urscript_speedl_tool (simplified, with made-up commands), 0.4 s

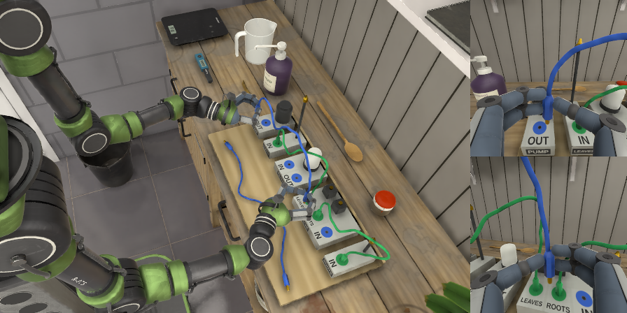R 224 912 528, 86 -1 51, 50 -12 -85, 9, tips 0 -13 128, 12 12 131, -12 14 131. L 99 915 865, 93 11 35, 34 10 -94, 9, tips 0 13 129, 12 -12 130, -12 -13 131. Base. Camera 1099, 1 81 58, 100 -2 0

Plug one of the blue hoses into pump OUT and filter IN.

right: speedl(in_tool([0.013, -0.218, 0.103, -0.01, 0.04, 0.02]), a=5)
right: rq_move(255)
right: set_thumb([0.000, 0.000, 0.000])
right: set_index([0.000, 0.000, 0.000])
right: set_middle([0.000, 0.000, 0.000])
left: speedl(in_tool([0.001, -0.030, 0.061, 0.00, 0.04, -0.04]), a=5)
left: rq_move(255)
left: set_thumb([0.000, 0.000, 0.000])
left: set_index([0.000, 0.000, 0.000])
left: set_middle([0.000, 0.000, 0.000])
set_base([0.000, 0.000, 0.000])
